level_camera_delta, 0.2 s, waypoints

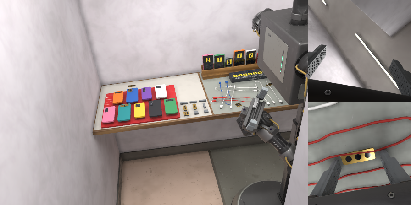R 762 1119 1650, 0 100 0, -2 0 100, 68. L 269 601 774, -2 -83 -55, 47 -50 73, 110. Base. Camera 1972, -7 57 82, 99 13 0

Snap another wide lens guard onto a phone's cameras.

R501500500500500500460 L501500500 B500500500
